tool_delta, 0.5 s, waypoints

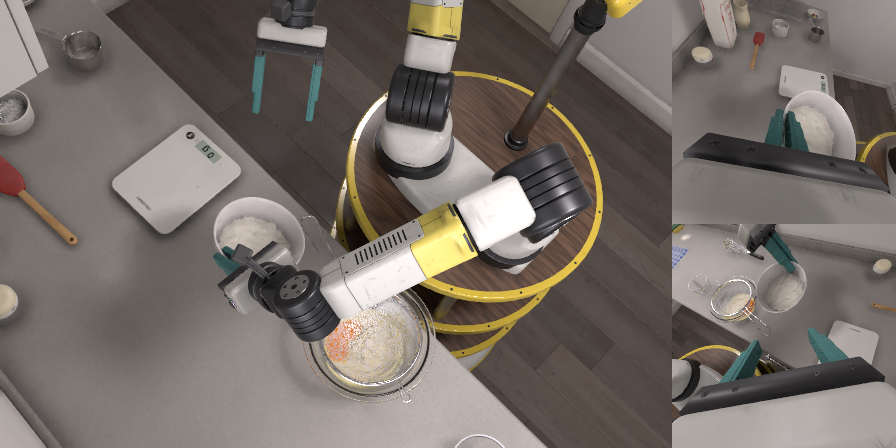R 14 1006 710, -7 76 -64, -99 0 11, 80. L -70 1086 463, -48 69 54, 73 -3 68, 7. Camera 1308, 9 89 44, 99 -10 0

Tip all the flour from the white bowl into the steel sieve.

R500499500500500500500 L435470397506509531493
